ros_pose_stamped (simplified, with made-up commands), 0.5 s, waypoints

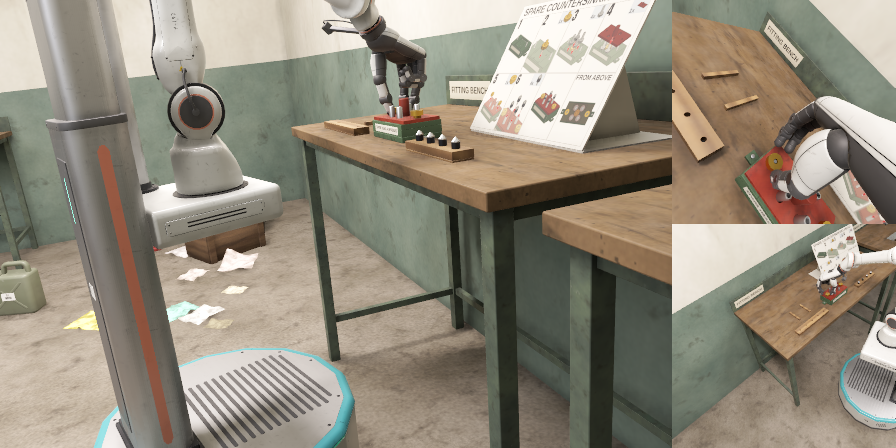R 543 -98 932, 2 0 -100, 99 14 2, 39, tips 17 35 176, 34 95 178, 9 95 178, -14 57 94, -30 56 85. Base. Camera -374 -1227 1058, 50 82 -28, 83 -55 -11
pose: {position: {x: 0.5428, y: -0.0977, z: 0.9322}, orientation: {x: 0.657, y: 0.754, z: 0.009, w: 0.008}}
gripper: {position: 0.0390}
thumb: {thumb_x: 0.0168, thumb_y: 0.0350, thumb_z: 0.1765}
index: {index_x: 0.0342, index_y: 0.0953, index_z: 0.1781}
middle: {middle_x: 0.0089, middle_y: 0.0954, middle_z: 0.1776}
ring: {ring_x: -0.0138, ring_y: 0.0569, ring_z: 0.0939}
little: {little_x: -0.0301, little_y: 0.0558, little_z: 0.0845}
base: {forward: 0.0000, left: 0.0000, turn_left: 0.000}

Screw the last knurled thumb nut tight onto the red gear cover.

pose: {position: {x: 0.5298, y: -0.0920, z: 0.9328}, orientation: {x: 0.596, y: 0.803, z: 0.008, w: 0.002}}
gripper: {position: 0.0357}
thumb: {thumb_x: 0.0208, thumb_y: 0.0380, thumb_z: 0.1763}
index: {index_x: 0.0342, index_y: 0.0962, index_z: 0.1780}
middle: {middle_x: 0.0089, middle_y: 0.0947, middle_z: 0.1776}
ring: {ring_x: -0.0138, ring_y: 0.0569, ring_z: 0.0932}
little: {little_x: -0.0298, little_y: 0.0559, little_z: 0.0846}
base: {forward: 0.0000, left: 0.0003, turn_left: 0.001}
